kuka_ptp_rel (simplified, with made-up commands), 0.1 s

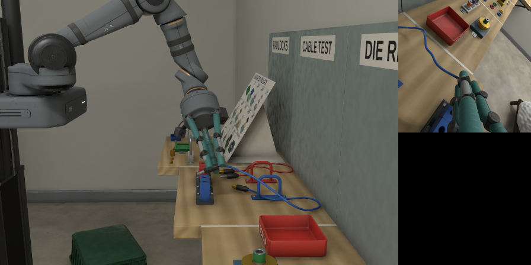R joints 53 -76 53 107 -85 65 62, 547 -207 967, 20 -75 -64, -8 -66 75, 18. Torso joints 839. Camera 514 -1176 1252, 0 98 -21, 100 0 0

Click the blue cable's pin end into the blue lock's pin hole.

PTP_REL {A1 3.53, A2 -6.27, A3 1.43, A4 2.31, A5 -5.88, A6 2.01, A7 9.91}
GRIP(0.0)
